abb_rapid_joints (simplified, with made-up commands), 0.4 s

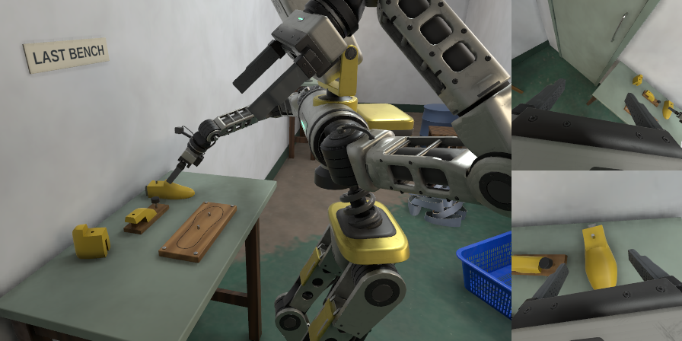R joints 57 70 -71 108 -137 53 55, 526 -347 88, 65 -5 -76, -7 -100 0, 110. L joints 69 120 1 122 -59 96 39, 226 384 502, 74 10 -66, 21 -97 9, 110. Torso joints 400. Base. Camera 212 865 592, 2 -92 -38, -100 -1 -2
T_ROB_R: MoveAbsJ [56.6,70.0,-71.1,108.3,-137.2,53.5,54.8], v10, fine, tool0;
T_ROB_R: g_MoveTo 110.0;
T_ROB_L: MoveAbsJ [68.8,119.6,0.5,121.8,-59.4,96.3,39.1], v10, fine, tool0;
T_ROB_L: g_MoveTo 110.0;
Set_torso [400.4];
Set_base [0.0,0.0,0.0];

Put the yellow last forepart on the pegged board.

T_ROB_R: MoveAbsJ [53.7,63.9,-72.1,98.9,-140.7,48.6,54.3], v150, fine, tool0;
T_ROB_L: MoveAbsJ [68.9,119.6,0.5,121.8,-59.4,96.3,39.1], v10, fine, tool0;
Set_base [-0.1,0.0,0.0];
